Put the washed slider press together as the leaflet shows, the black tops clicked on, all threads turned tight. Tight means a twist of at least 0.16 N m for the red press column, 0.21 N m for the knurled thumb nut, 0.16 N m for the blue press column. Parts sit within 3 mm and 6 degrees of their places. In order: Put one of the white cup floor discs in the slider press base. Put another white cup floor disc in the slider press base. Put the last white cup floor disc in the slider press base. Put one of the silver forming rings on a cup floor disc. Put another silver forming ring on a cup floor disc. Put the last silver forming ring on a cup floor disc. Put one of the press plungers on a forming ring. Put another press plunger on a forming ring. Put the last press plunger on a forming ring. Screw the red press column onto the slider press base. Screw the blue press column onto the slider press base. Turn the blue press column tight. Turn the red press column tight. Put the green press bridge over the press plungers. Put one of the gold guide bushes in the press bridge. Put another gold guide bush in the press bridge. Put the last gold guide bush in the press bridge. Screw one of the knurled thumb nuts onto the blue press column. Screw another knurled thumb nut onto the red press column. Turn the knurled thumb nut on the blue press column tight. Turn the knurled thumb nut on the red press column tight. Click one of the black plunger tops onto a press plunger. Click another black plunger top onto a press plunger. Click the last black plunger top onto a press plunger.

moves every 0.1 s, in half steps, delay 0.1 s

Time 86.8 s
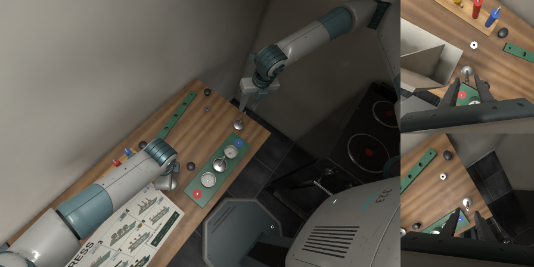C565 R565676364500600500599500516044e641580391 L488690292500600500501500600044e443589227

hold
hold
hold
hold
L502500499500500500460
L502500499500500500460
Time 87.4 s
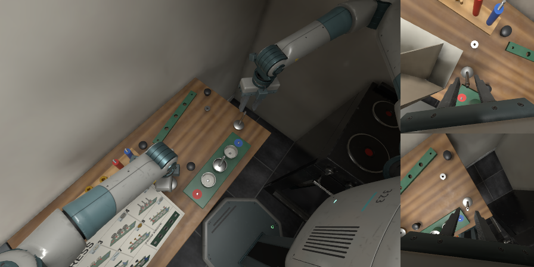C565 R566676364500600500599500516044e641580391 L488694292500600500501500600044e444593228

L502498499500500500473
hold
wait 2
L502482499
L508466498
L528440500
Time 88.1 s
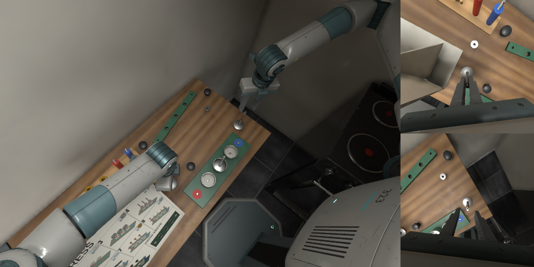C565 R565676364500600500599500516044e641580391 L488693293500600500501500600011e444593228

L554424501
L585422503
L605430505e521464571
L620444506
L627454506
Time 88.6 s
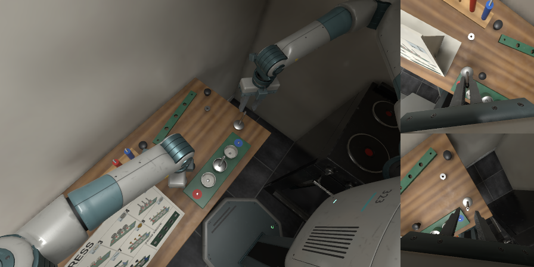C565 R565676364500600500599500516044e641580391 L501680293500600500501500600011e445586233

L630466507
L626478504
L602498503
L572512499
L538514498
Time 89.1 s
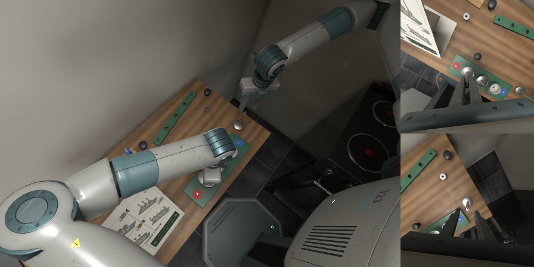C565 R566676364500600500599500516044e641580391 L524676295500600500501500600011e453585252

L517510497
hold
hold
hold
hold
hold
